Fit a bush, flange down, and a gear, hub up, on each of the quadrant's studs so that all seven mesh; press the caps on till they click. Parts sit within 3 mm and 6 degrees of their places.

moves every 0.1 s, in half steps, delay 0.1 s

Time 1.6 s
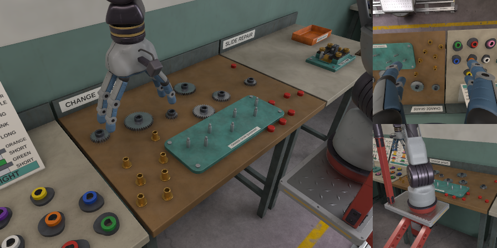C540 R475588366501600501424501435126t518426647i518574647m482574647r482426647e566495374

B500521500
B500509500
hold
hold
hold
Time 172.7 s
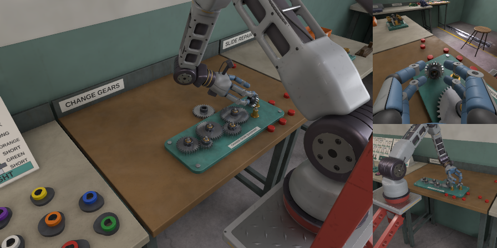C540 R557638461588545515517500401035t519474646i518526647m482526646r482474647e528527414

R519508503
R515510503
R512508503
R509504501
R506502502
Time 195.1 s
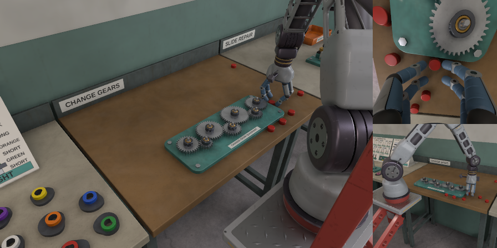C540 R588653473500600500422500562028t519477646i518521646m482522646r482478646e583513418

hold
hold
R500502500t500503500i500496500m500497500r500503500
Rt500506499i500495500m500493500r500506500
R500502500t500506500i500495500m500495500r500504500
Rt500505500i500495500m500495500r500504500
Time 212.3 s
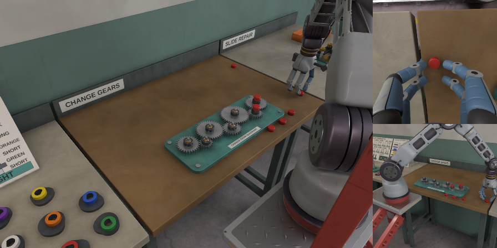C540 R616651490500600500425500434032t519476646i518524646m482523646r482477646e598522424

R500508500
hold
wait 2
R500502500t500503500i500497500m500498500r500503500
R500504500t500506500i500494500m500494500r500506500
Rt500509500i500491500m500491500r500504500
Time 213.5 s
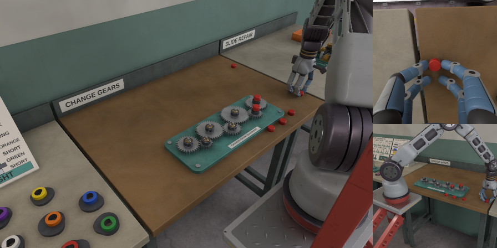C540 R616653490500600500425500434024t519481647i518520647m482515646r482484646e599524425

R497484498t500510497i500486496m500491496r500509496
R491466496
R470450484t500509497i500486495m500495498
R446446469
R425448457
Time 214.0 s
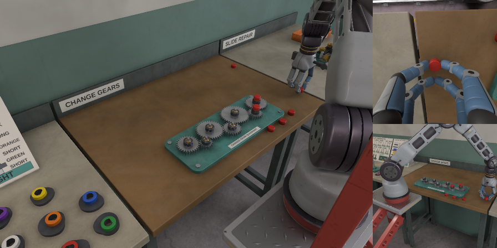C540 R613648489500600500425500434020t519483647i518519647m482506643r482492643e597520422

R414460452
R409470448
R406476446
R406482446
R404486445
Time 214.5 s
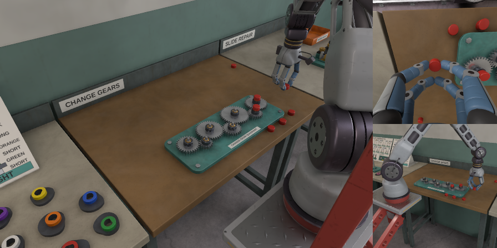C540 R592637477500600500425501434020t519483647i518519647m482506643r482492643e584507411

R404490445
R404492445
R404496445
R404498445
R406502446
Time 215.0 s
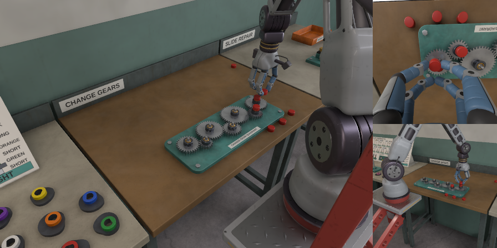C540 R567635463501600501425501434020t519483647i518519647m482506643r482492643e572500401

R409504448
R419508455
R434510462
R455514474
R474516485499500502500
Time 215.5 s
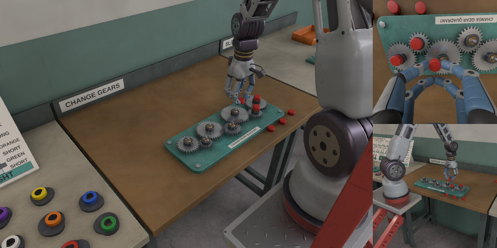C540 R546636450501600500425501434020t519483647i518519647m482506643r482492643e562498395

R489512495
R498506499
R500502500
R500502500
hold
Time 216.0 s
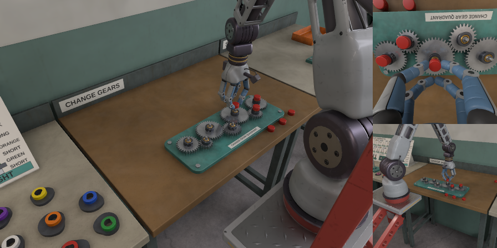C540 R542639448500600500425500434020t519483647i518519647m482506643r482492643e560498396

hold
hold
R503504499
R503508499
R503512499
R501510498
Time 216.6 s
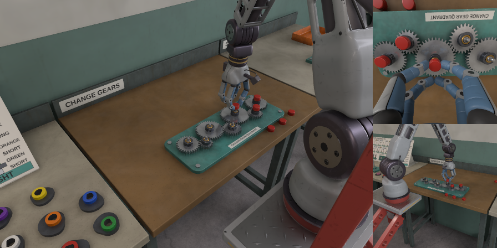C540 R542640448500600500425500434020t519483647i518519647m482506643r482492643e560499397

R500510500
R500510500
R500508500
R500504500
hold
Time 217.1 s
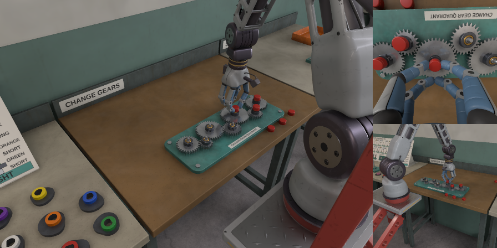C540 R543642448500600500425500434020t519483647i518519647m482506643r482492643e559500399

hold
hold
Rt500505499i500493498m500499500r500501500
R500498500t500501500i500499500m500499500r500501500
Rt500499500i500501500m500501500r500499500
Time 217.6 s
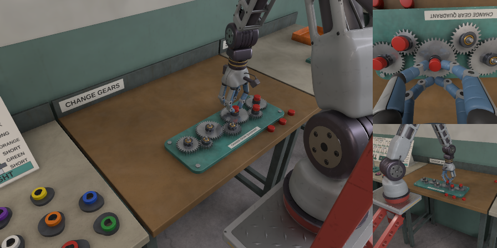C540 R542642448500600500425500434021t519482647i518519647m482506643r482492643e559500399

hold
Rt500499500i500501500m500502500r500498500
Rm500502500
Rt500495499i500505499m500506500r500494500
Rm500512502r500490502
Ri500503500m500512503r500490503
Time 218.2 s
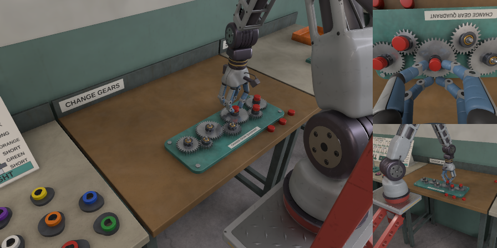C540 R542642448500600500425500434026t519480647i518522647m482509643r482489643e559500399

R500498500t500499500i500500501m500509502r500492502
R503484499i500499500m500505501r500495501
R507470500m500503501r500497501
R531464501
R558468503500498500500
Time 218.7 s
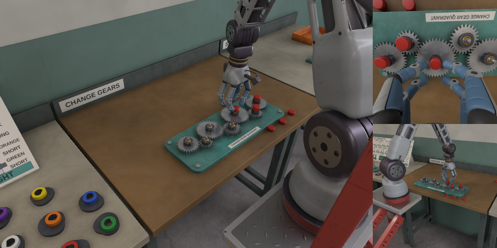C540 R543639448500600500425500434032t519476646i518524647m482522646r482478646e560498396

R587476503m500501500
R603484505500496500500
R614492507500494500500
R615500505499494497500
R615508505499496497500
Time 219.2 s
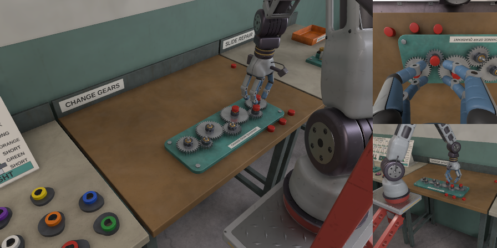C540 R565633449499600500427499432032t519476646i518524646m482523646r482477647e572495393

R615516505501496498500
R612524506501496498500
R606532504499494497500
R587542503
R565550503
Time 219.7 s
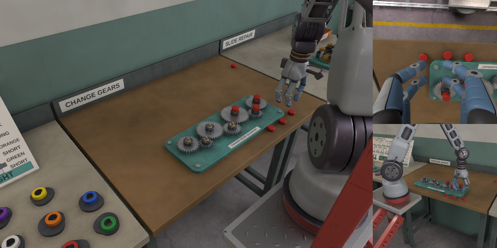C540 R594638451500600500430500429032t519476646i518524646m482524646r482477647e586497397

R537546503
R518536502500498500500
R504520501
R500510500
hold
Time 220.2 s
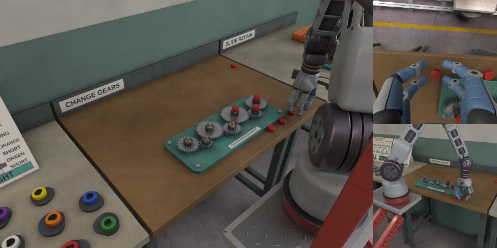C540 R603648451500600499431499428032t519476646i518524646m482524646r482477647e592503405

hold
hold
R498502499
R497504498
R497510498
R498516499
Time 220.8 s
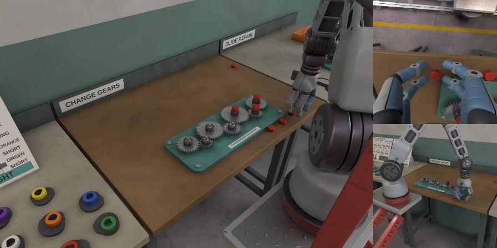C540 R603649451500600500431500428032t519476646i518524646m482524646r482477647e592503405

R498518499
R500514500
R500508500
R500506500
hold
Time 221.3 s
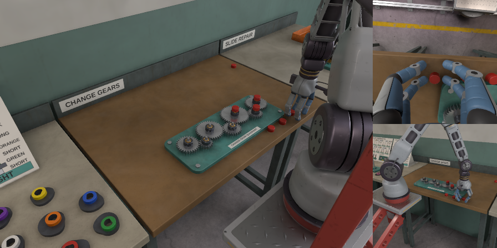C540 R602652451500600500431500428032t519476646i518524646m482524646r482477647e592505408

hold
hold
Rm500496500r500505500
Rm500492498r500509498
Rm500492498r500509497
Rm500492497r500509497
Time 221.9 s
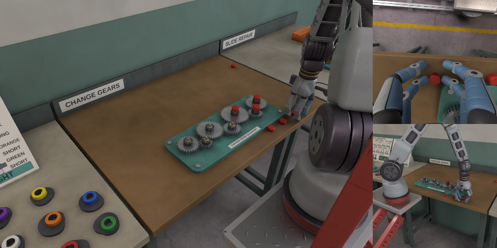C540 R602653450500600500431500428032t519476646i518524646m482520646r482481646e592506408

Rm500491497r500509497
Rr500509497
hold
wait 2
R497482498
R489464495
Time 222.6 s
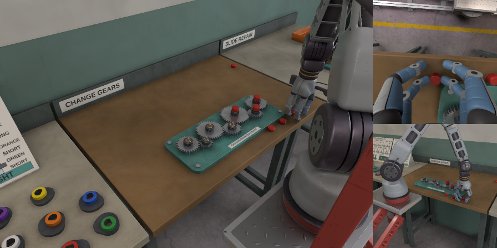C540 R602653450500600500431500428032t519476646i518524646m482519645r482483645e592506408

R464448483501502498500
R435448471500504500500
R413454458500504500500
R404466452500504500500
R398474451499504502500
